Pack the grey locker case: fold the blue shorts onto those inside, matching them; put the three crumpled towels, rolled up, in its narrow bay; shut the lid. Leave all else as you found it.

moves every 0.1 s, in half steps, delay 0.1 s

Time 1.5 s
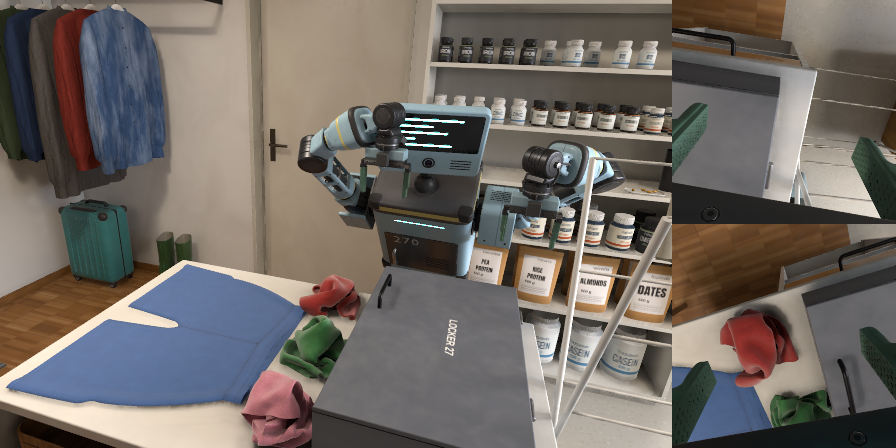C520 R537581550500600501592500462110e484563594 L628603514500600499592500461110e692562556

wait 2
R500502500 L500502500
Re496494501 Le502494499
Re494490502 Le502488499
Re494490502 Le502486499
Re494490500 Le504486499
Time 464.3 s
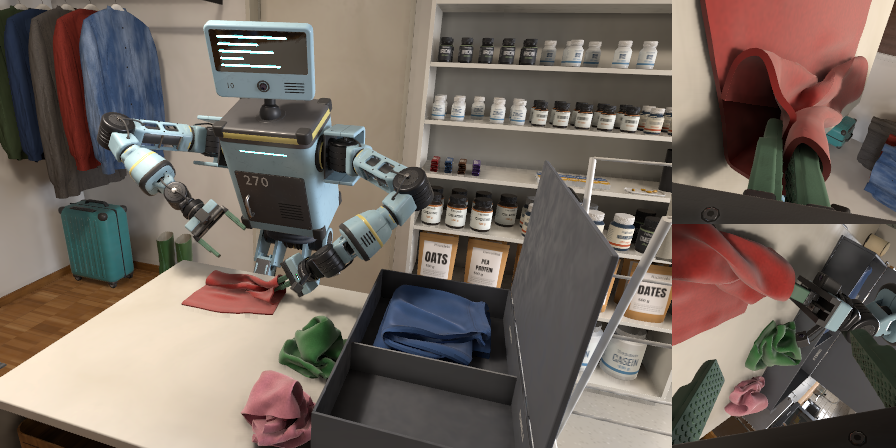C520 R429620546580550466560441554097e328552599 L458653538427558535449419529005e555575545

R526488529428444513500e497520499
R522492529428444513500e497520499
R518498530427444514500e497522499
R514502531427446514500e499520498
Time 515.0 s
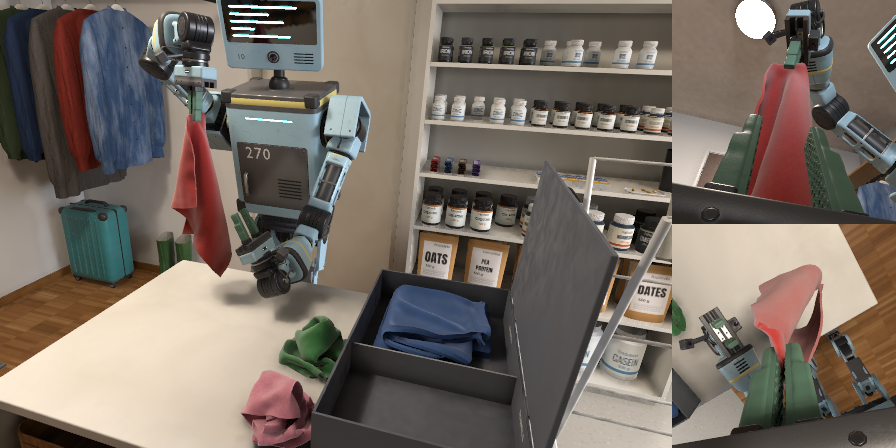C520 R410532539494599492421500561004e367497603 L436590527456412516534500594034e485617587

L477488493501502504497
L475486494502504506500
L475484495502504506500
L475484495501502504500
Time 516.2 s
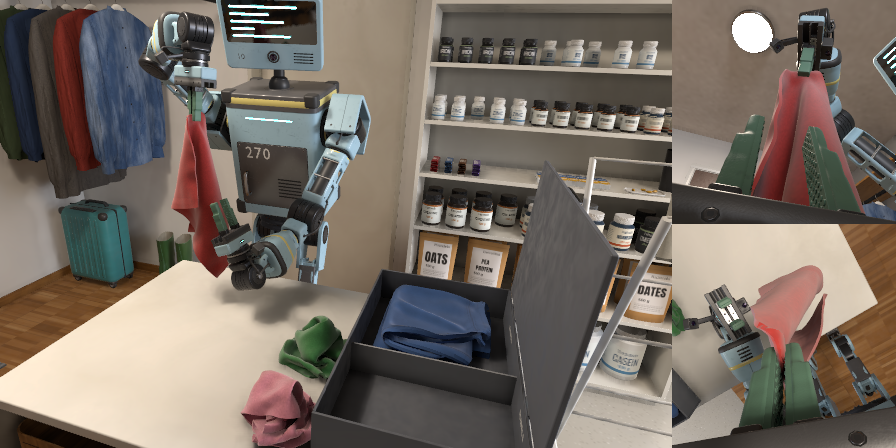C520 R410533539494600492421500561004e367497603 L425583524464408515539500592031e479610580

hold
hold
hold
hold
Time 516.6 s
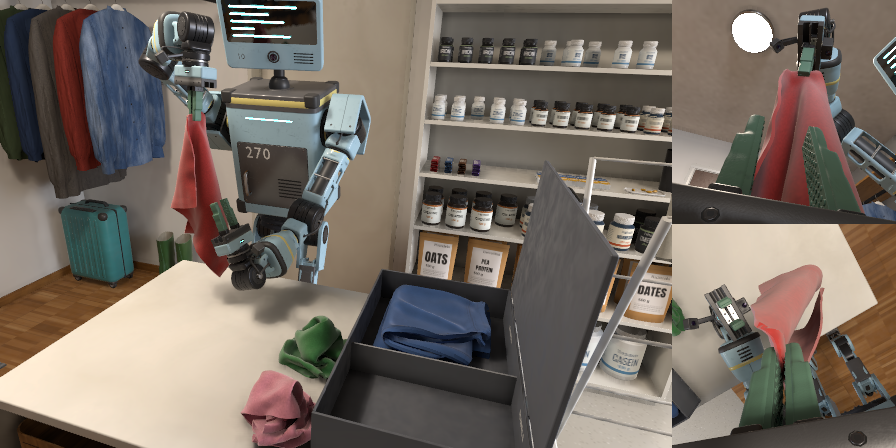C520 R410532539494599492421500561004e367496603 L425583524464408515539500592031e479610580

hold
hold
hold
hold
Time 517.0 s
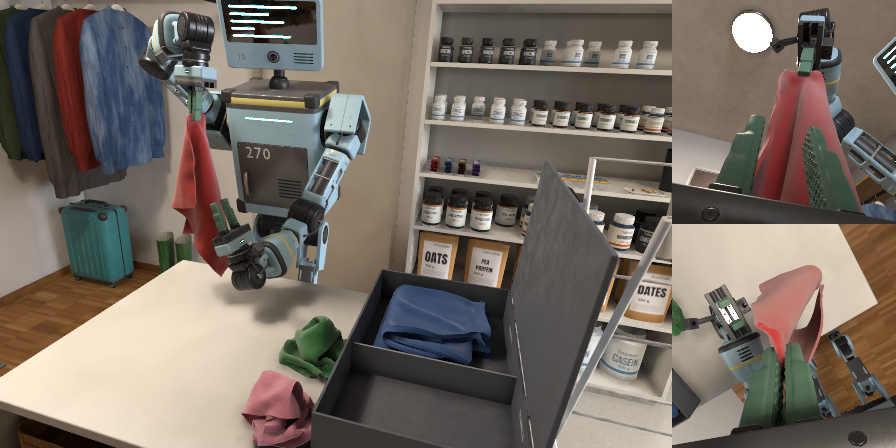C520 R410532539494599492421500561004e367496603 L425583524464408515539500592031e479610580

L492496501
L483492499501502502500
L477490499
L475490500499502503500
L476492504501502504500e491486486
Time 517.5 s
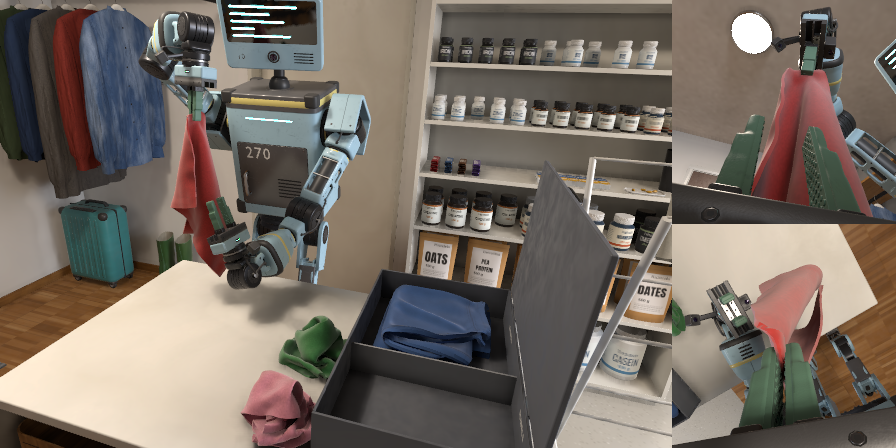C520 R410532539494599492421500561004e367496603 L422581524465407515540500592031e477608579

L476490504501500504497e495492491
L475492508e491494497
L472490511500500500500e488494502
L474490511e490494501
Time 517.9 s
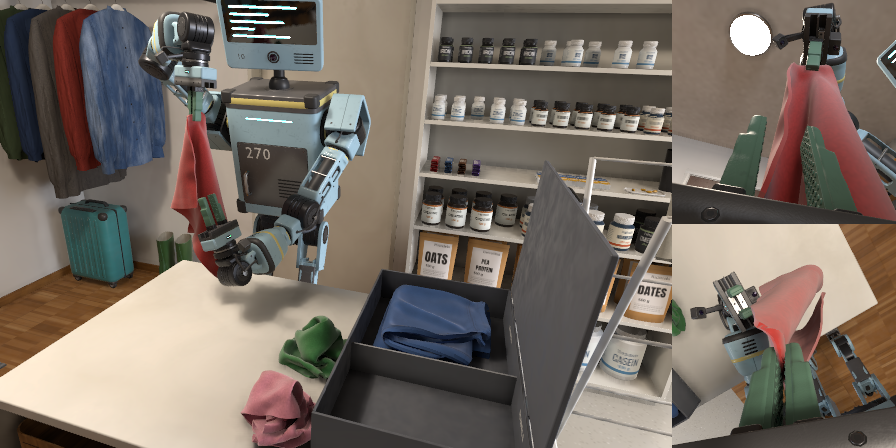C520 R410533539494600492421500561004e367497603 L416580525467407515540500592028e475606577

L474494511e493496498
L476494510e496496499
L480494511e496496499
L487496506e503498495
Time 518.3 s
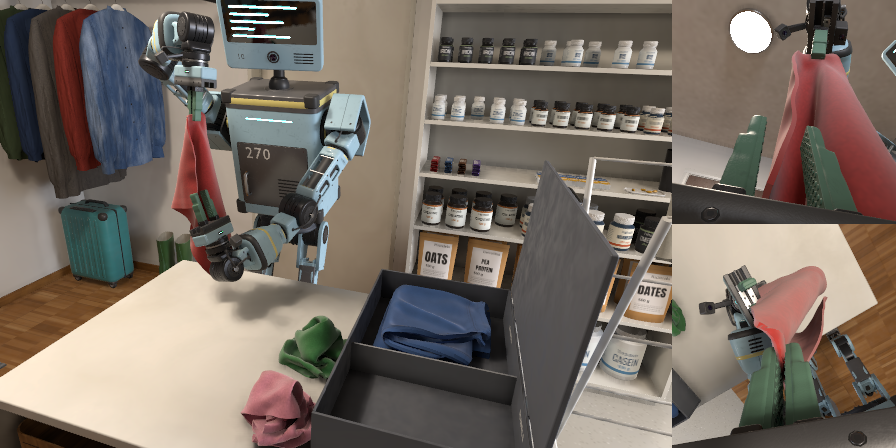C520 R410533539494599492421500561004e367497603 L411578527467407515540500592028e473605577

Le510500491
Le513500489
Le515498489
hold
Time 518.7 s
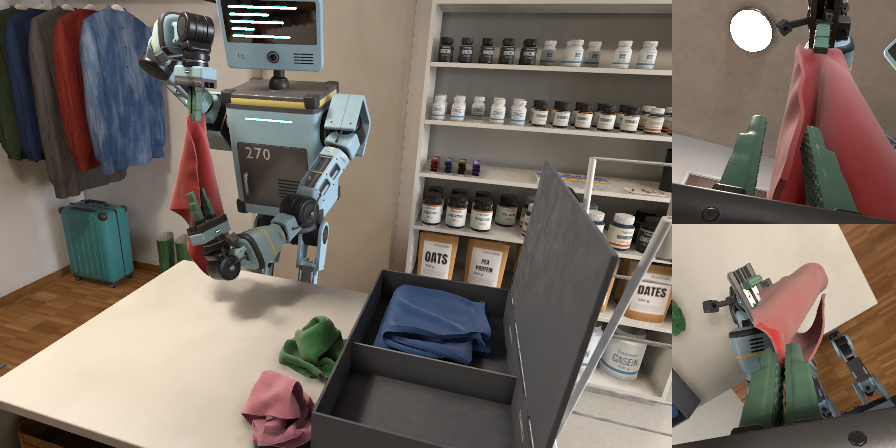C520 R410533539494599492421500561004e367497603 L409577528467407515540500592028e475604575

Le513498487
L498500501500500500497
L491498505
L486496509
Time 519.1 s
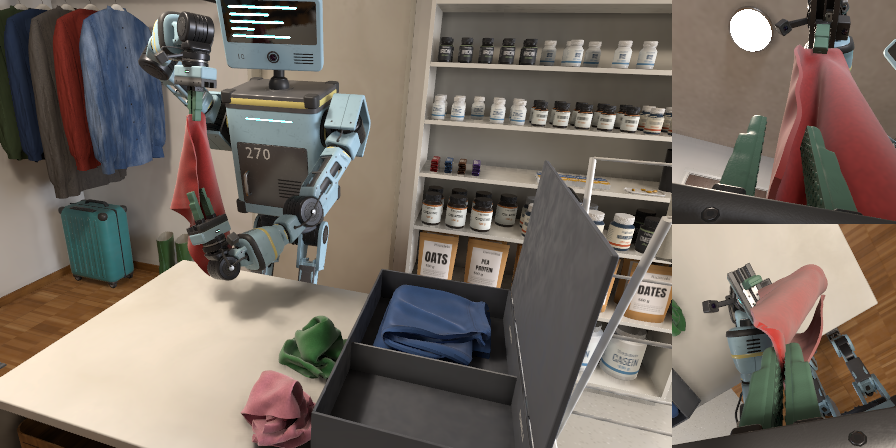C520 R410532539494599492421500561004e367497603 L409577528468407515540501592025e477604573

L489496506e499496498
Le503496495
L500500500
L500502500500500500490
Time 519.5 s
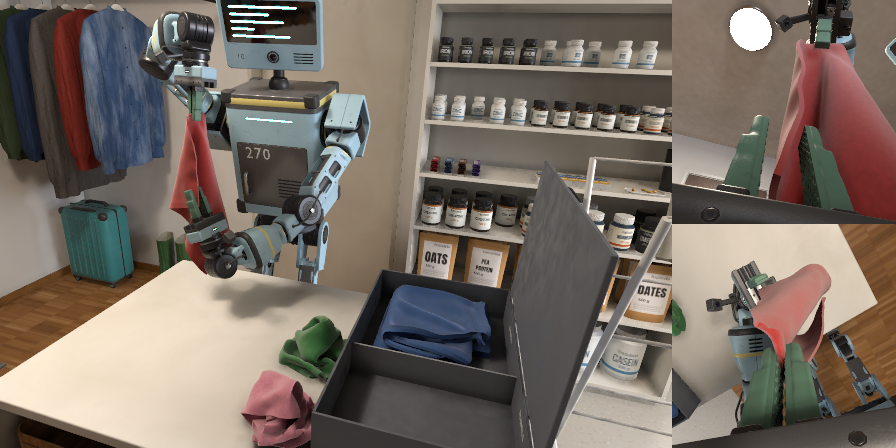C520 R410532539494599492421500561004e367496603 L407576529468407515540501592025e476603573

hold
hold
hold
L500500500500500500493
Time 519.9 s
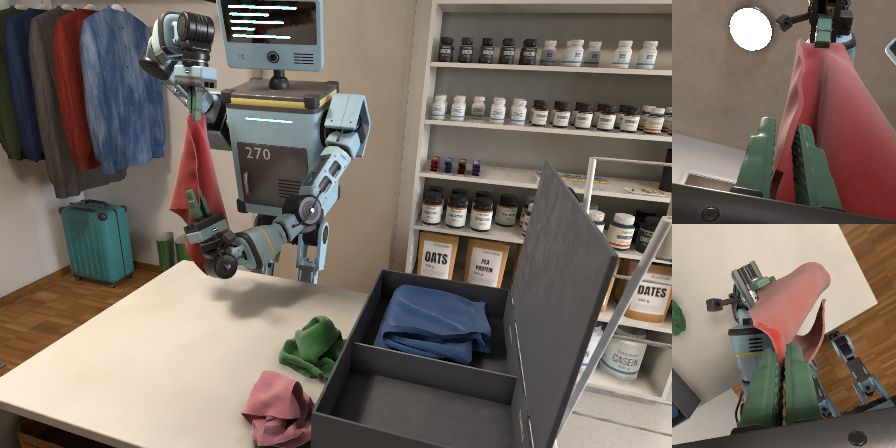C520 R410532539494599492421500561004e367497603 L407577529468407515540501592015e476603573

L500500500500500500493
L500500500500500500495
hold
hold
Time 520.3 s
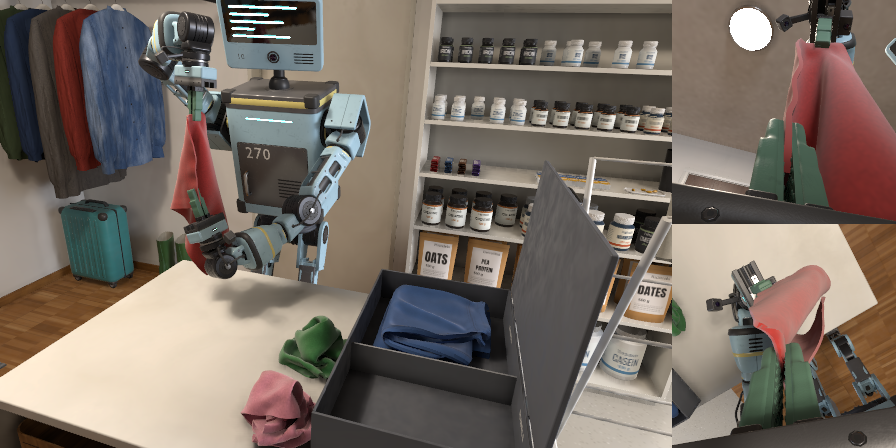C520 R410532539494599492421500561004e367497603 L407577529468407515540501592003e476603573

hold
hold
hold
hold
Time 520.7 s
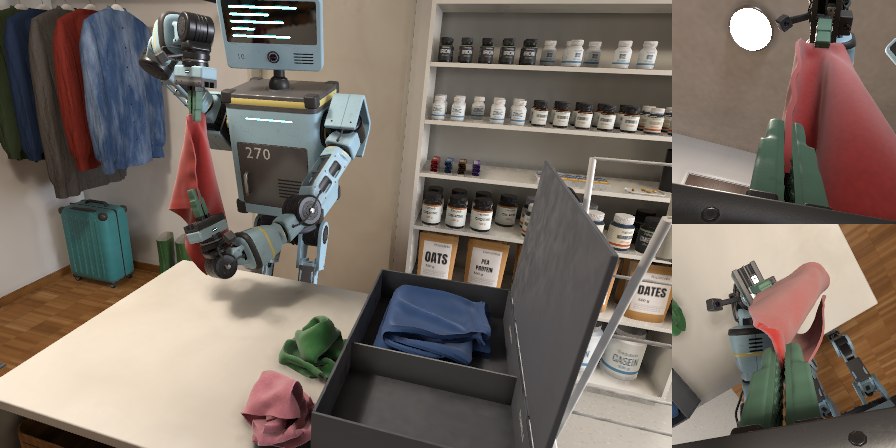C520 R410532539494599492421500561004e367497603 L407577529468407515540501592003e476603573

hold
hold
hold
hold
hold
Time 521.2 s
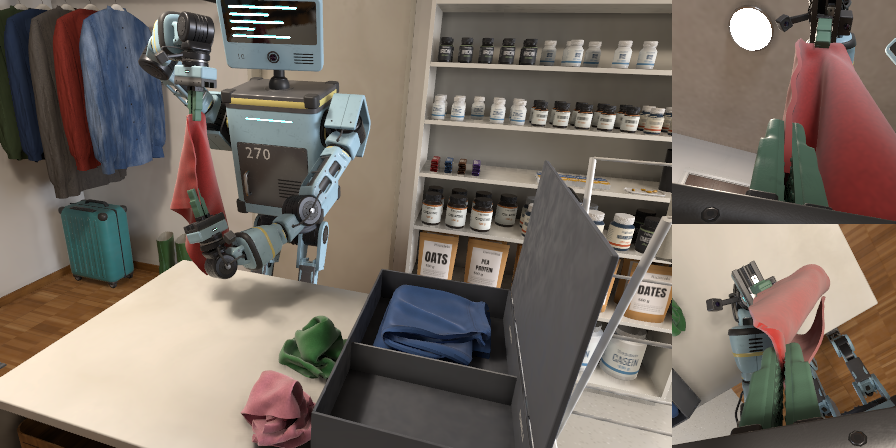C520 R410532539494599492421500561004e367497603 L407577529468407515540501592003e476603573

hold
hold
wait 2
R499502503496492501500 L506500498498500494500
R497502503492482502500e485492513 L514498498496500489500
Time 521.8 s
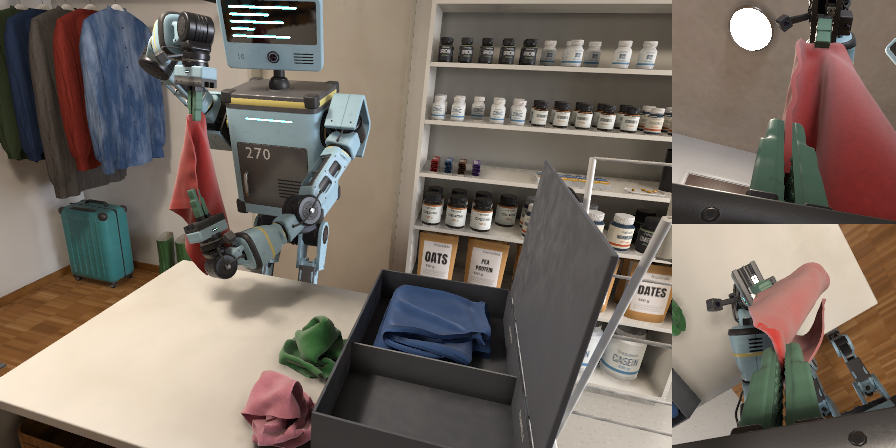C520 R410533539494599492420500560004e367497603 L407576529467407515540500592003e476603573

R497502503490478501500 L516498499496498489500
R497504503490478501500 L516498499494498489500
R494506502490476501500 L514500498496500487500
R494504502490476501500 L513496496496500487500
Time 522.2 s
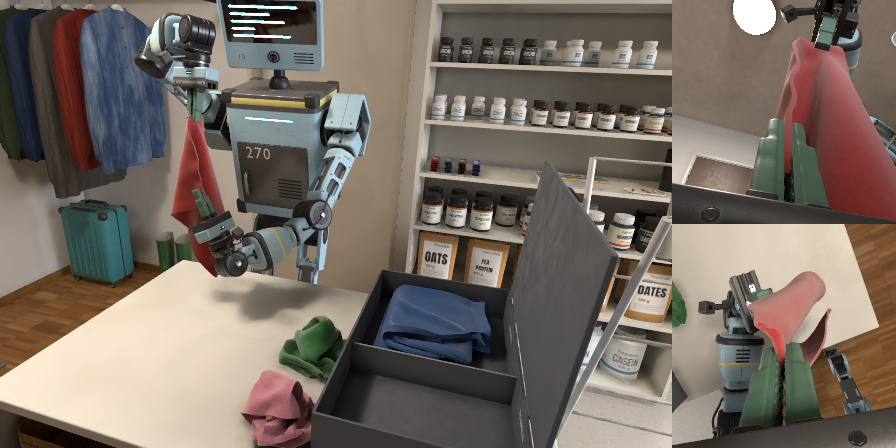C520 R409533539494598483411503546004e363496605 L410576529459411518539500592003e484607572

R495506504490476501500 L514496498494498489500
R497506503490474501500 L516494499494498489500
R494504502490474501500 L516494499496498487500
R497504503490474503500 L514496498496498487500
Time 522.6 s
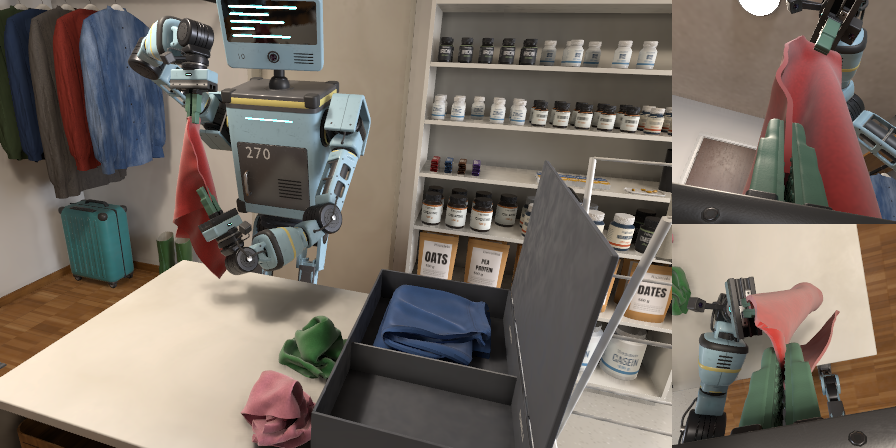C520 R408535540497597475404505529004e357497608 L414575528450416521539500592003e492609571

R494506502489474504500 L514496498496498487500
R494506502488474502500 L514492498494498489500
R494506502490474501500 L514492498494498487500
R494506502490474501500 L515492499496500487500
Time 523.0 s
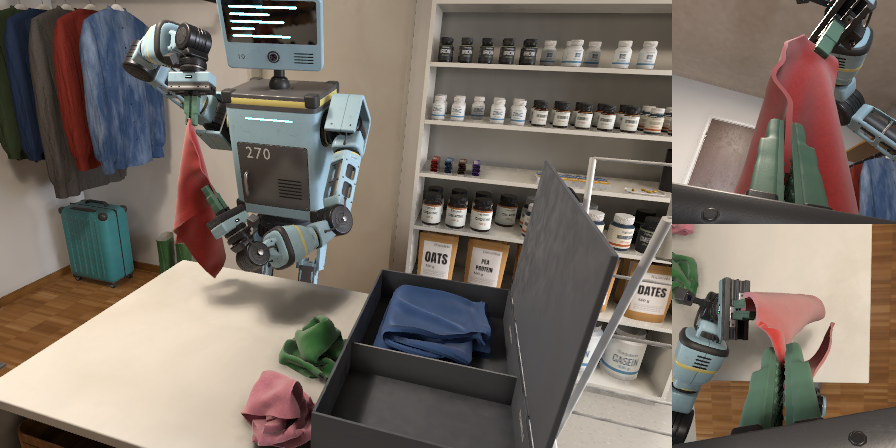C520 R407536540501594467401504509004e351499610 L417574528442422523537500593003e500610570

R496508501488472502500 L516492499496500487500
R496508501488472502500 L515492499493498485500
R495508504488472502500 L512490498493498485500
R492508502488472502500 L514490498495498485500
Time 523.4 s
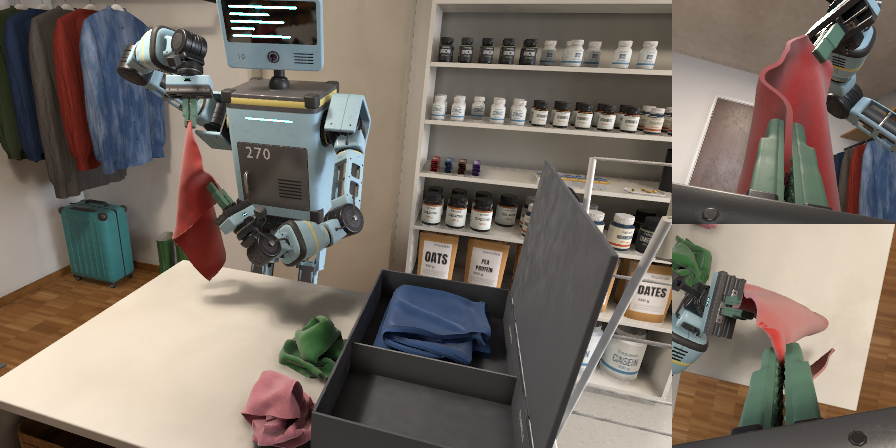C520 R406538541507591459401503488004e345502613 L420572527434430526537500593003e509610568

R494508502487470500500 L515490499495498485500
R494508502486470496500 L513490500492498482500
R494510502487472492500 L513490500491498480500
R494510502488472489500e461532521 L513488500493498477500
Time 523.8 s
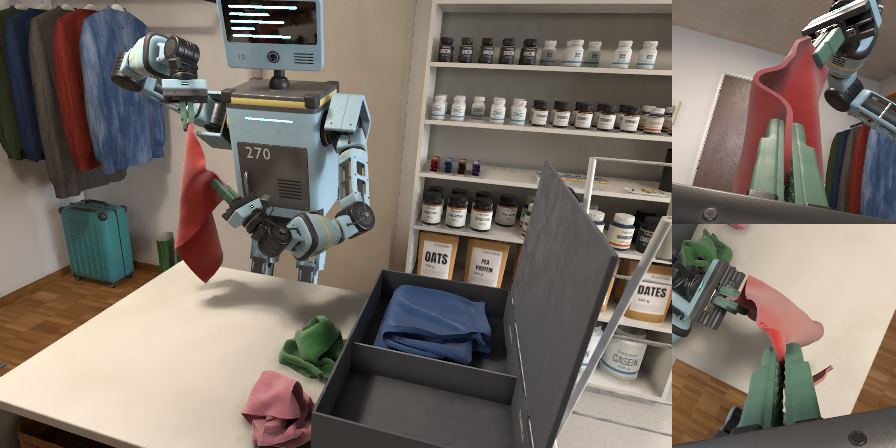C520 R404540541518587453406502467004e337507616 L423570527425440528535500593003e517607566

R492510502487472487500 L515486499493498477500
R492510501486470488500 L515484501492498475500
R490508501485470486500 L515482501492498475500
R490510501487470485500 L515482499492500475500
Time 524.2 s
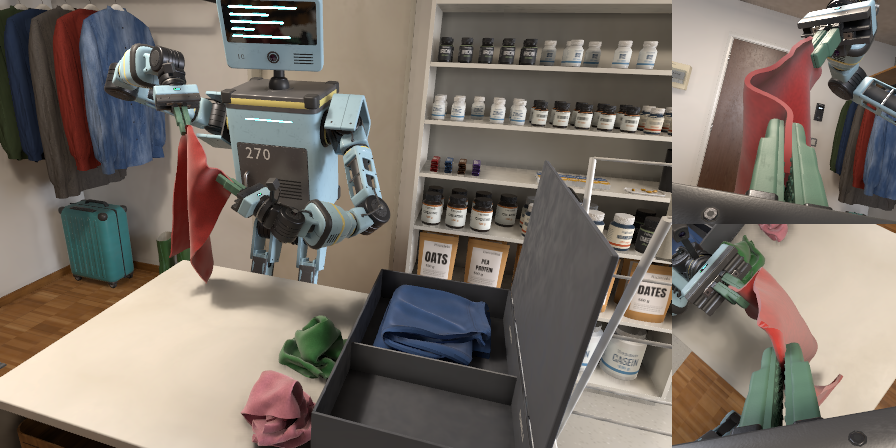C520 R403542541536579450415505447004e329515620 L426567527415456530534499594003e528601562

R489512499487470487500 L515480499492500475500
R490514501487470487500 L516478499490498476500
R490514501487470485500 L515478501490498476500
R492512501487470485500 L513478502492498475500
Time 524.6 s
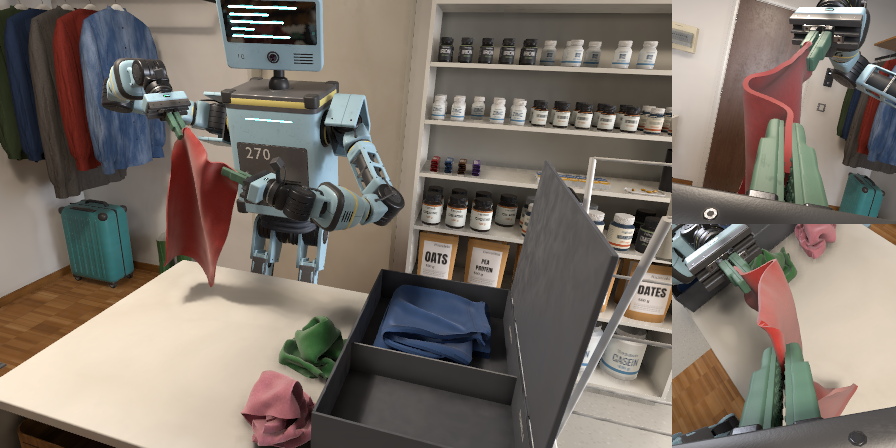C520 R401544541554570453430507429004e322526624 L429562527409475532534500594003e537591557

R492512501485470486500 L513476500491498473500
R492514501485470486500 L513478502491500473500
R494516502486470488500 L511478503492500475500e525436486
R497516503486470488500 L507478502492498475500
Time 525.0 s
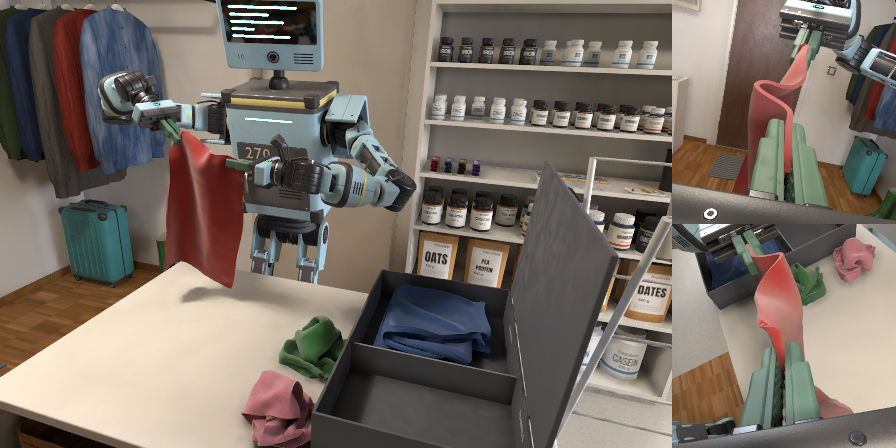C520 R399547541571558460448505415004e319537626 L432557527406495533533499594003e544579553

R499514504487470485500 L505476503490498476500
R501518504487472485500 L506480504491498473500
R503518501488484483500 L504480505491500471500
R504518501491494480500 L500480506490500470500
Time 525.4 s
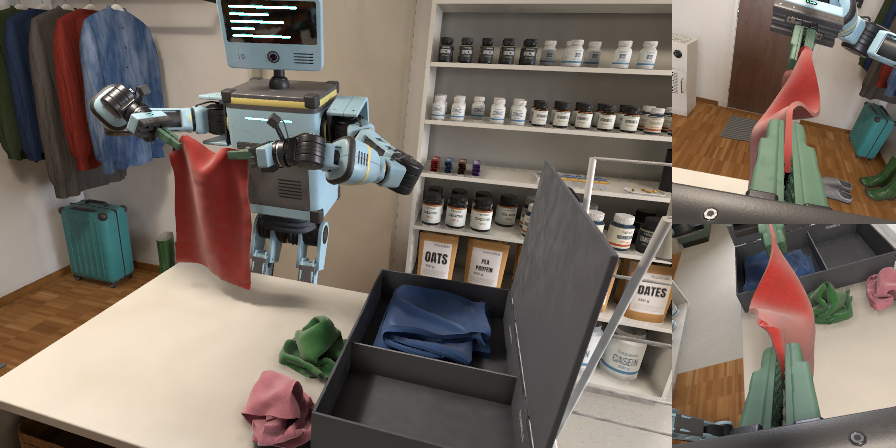C520 R399550542584546470467500406004e319547625 L433553528406516532532500595003e548566550

R504520501491500478500 L498482507489500468500
R505522503490500476500 L498480507489500468500
R507522502492500475500 L496480508489500468500
R506522500493502477500 L496482508488500470500
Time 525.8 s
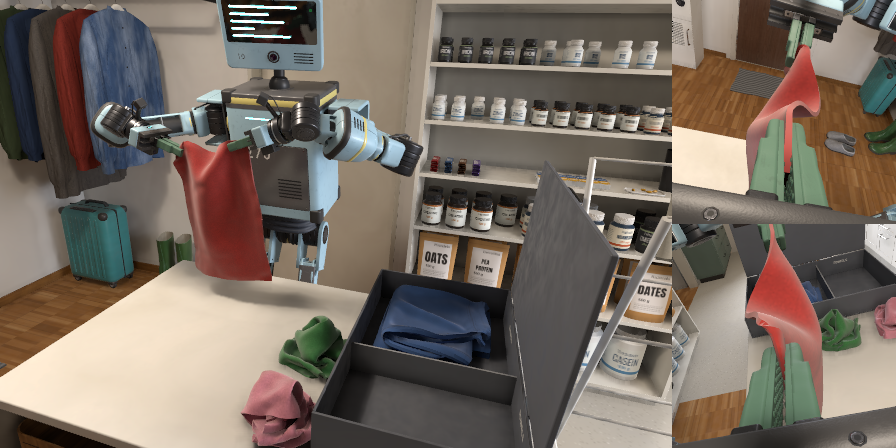C520 R400555542590528468467500406004e318557628 L433549529413540530532499595003e546553547

R506522500491502478500 L496480506488500470500
R509524501491500478500 L496480508490498470500
R509522501493500477500 L494482508490498470500
R506520500493500479500 L494484506491500471500
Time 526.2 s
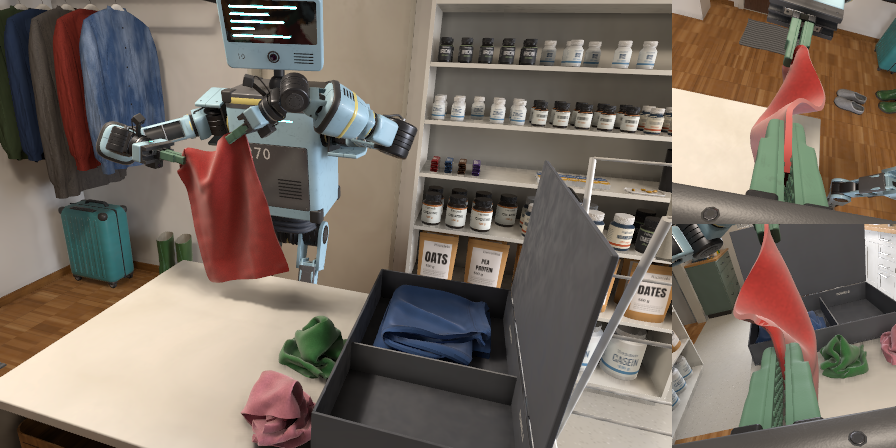C520 R401560542593511466465500406004e318567631 L432544530425561525532500595003e540541545

R506518498491500480500 L493484504491500471500
R506516498493500479500 L495484504491500471500
R506514500494500481500 L495484504491500473500
R508510499492500484500 L493486504491500473500e461450504
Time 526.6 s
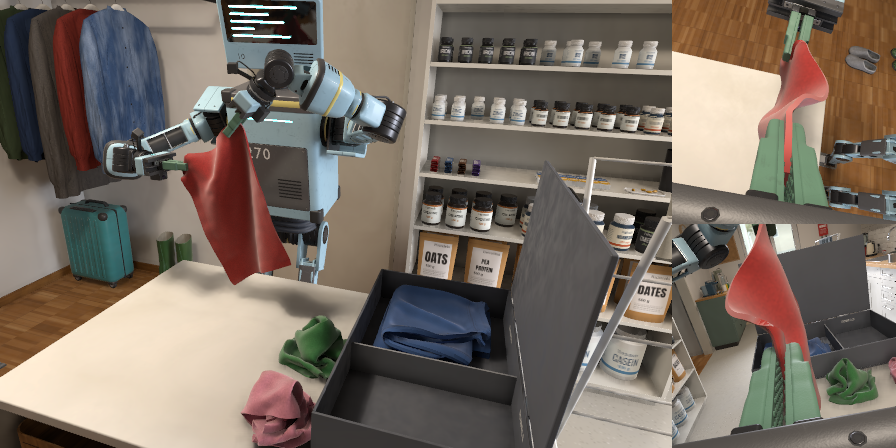C520 R402564542593494465465500406004e322578633 L431541531440577521532500595003e532530544

R508512498493500485500 L493486504491500473500
R508510498496498487500 L493488504491498473500
R508508498496498487500e516524499 L491488505490498476500
R508510498496500487500 L490488503490500476500
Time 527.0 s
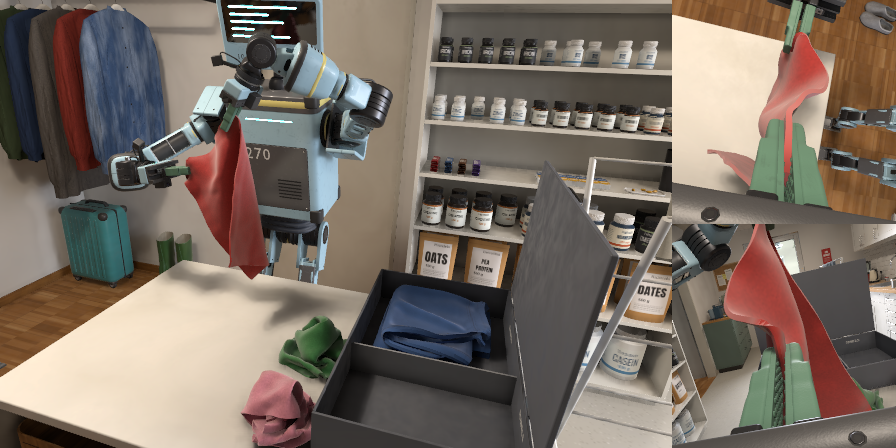C520 R404566541592482465465500406004e326587633 L429538532456589515532500595003e523520545

R508510498494500487500 L490488503492500475500
R508510498494500487500 L491490505492500475500
R508506498496500487500 L489488506492500475500
R510504497496500487500 L489488504493500477500
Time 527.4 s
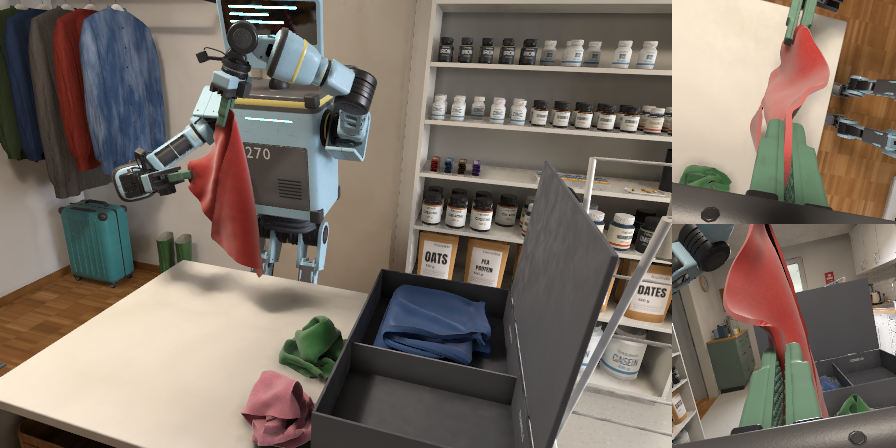C520 R405568541590472466464500407004e330593633 L427535533473596509532500595003e512512548

R510506497496500489500 L489488504493500477500
R508506498496500489516 L489490504493498477500
R504502499 L492494502493498485500
R502502499
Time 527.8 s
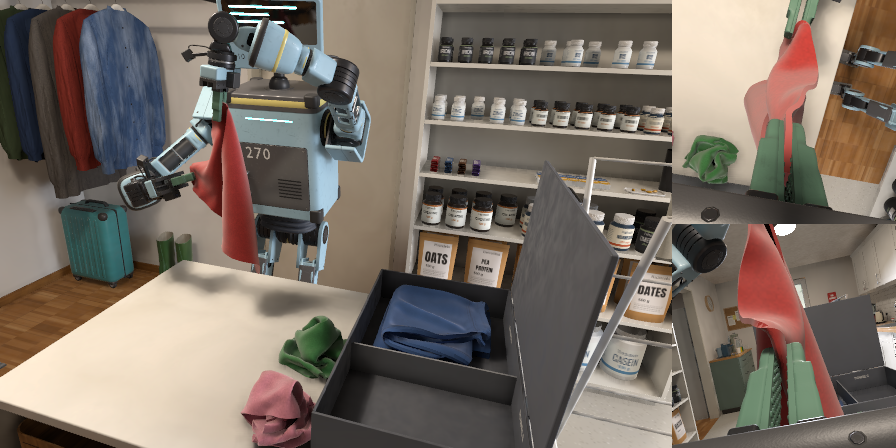C520 R407569540587463466464501407014e335599632 L425533534490599504532499595003e501506552

hold
hold
hold
hold
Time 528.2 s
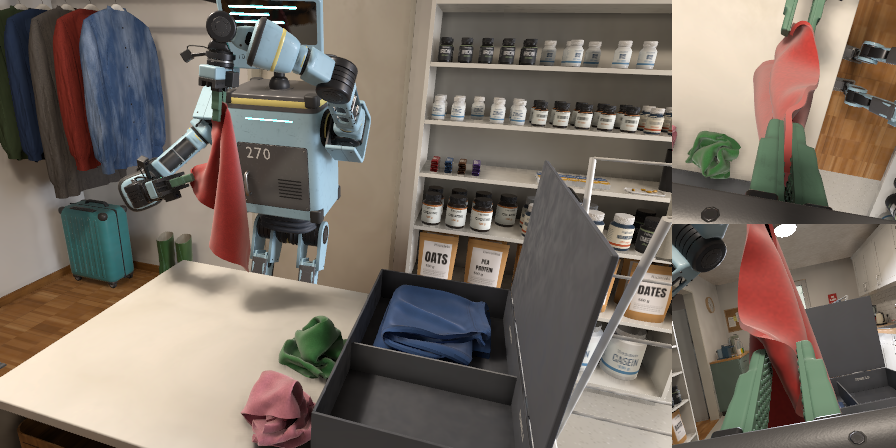C520 R407569540587463466464500407020e335599632 L425533534490599503532500595003e499506552

hold
hold
hold
hold
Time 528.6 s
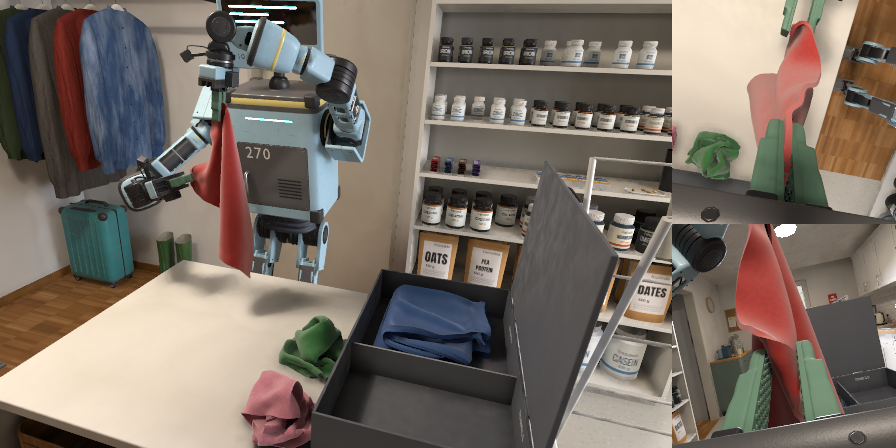C520 R407569540587463466464501407020e335599632 L425533534490599503532500595003e500506552

hold
hold
hold
hold
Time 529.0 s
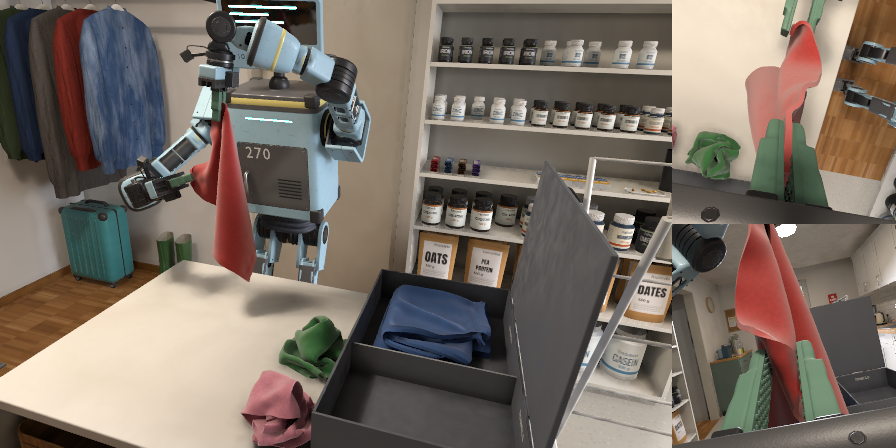C520 R407569540587463466464500407020e335599632 L425533534490599503532500595003e500506552

hold
hold
hold
hold
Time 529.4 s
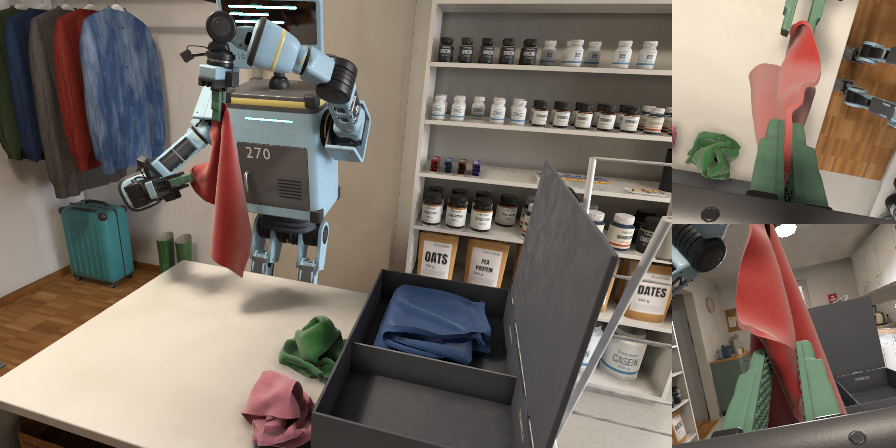C520 R407569540587463466464500407020e335599632 L425533534490599503532500595003e500506552

hold
hold
hold
hold
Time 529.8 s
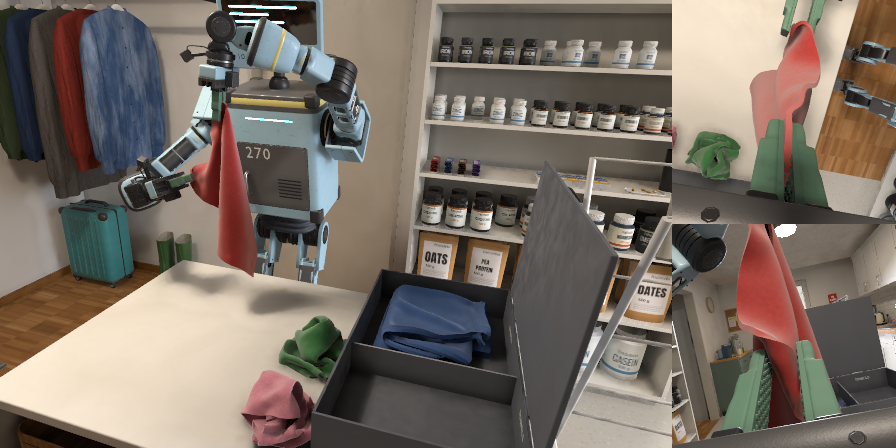C520 R407569540587463466464500407020e335599632 L425533534490599503532500595003e500506552

hold
hold
hold
hold
